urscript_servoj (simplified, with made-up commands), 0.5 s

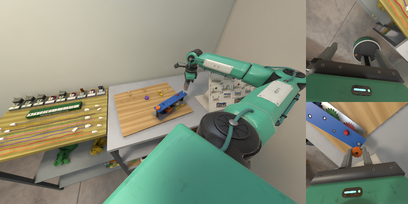R joints 85 105 -83 108 -88 91 -35, 358 -647 158, 1 0 -100, 60 -80 0, 29. L joints 111 57 -97 109 104 -96 52, 534 299 267, 0 0 -100, 0 -100 0, 110. Torso joints 639. Base. Head -46 44. Camera 110 -60 584, 50 -51 -70, -72 -70 0
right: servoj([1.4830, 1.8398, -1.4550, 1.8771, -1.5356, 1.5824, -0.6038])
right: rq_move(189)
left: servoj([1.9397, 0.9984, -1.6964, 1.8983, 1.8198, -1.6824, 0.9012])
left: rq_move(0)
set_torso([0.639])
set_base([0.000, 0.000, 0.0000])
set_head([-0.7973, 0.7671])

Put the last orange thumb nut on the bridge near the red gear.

right: servoj([1.4681, 1.8481, -1.4668, 1.8657, -1.5416, 1.5656, -0.6439])
right: rq_move(254)
set_base([0.000, 0.000, -0.0003])
